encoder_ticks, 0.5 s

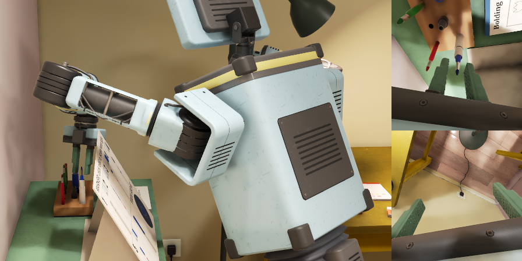R joints 113 74 -78 104 91 -99 30, 461 -441 176, -1 0 -100, 0 100 0, 110. L joints 139 36 -121 102 -77 85 -6, 487 242 133, -11 23 -97, -91 -42 0, 26. Torso joints 406. Base. Camera -867 1301 762, 63 -72 -29, -75 -66 3
3337,2889,1162,3226,3085,920,2384,110,3632,2456,670,3209,1176,3011,1976,26,406,0,0,2048

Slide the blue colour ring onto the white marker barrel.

3336,2889,1161,3224,3085,920,2383,110,3609,2423,677,3172,1177,3006,1977,32,406,0,0,2048
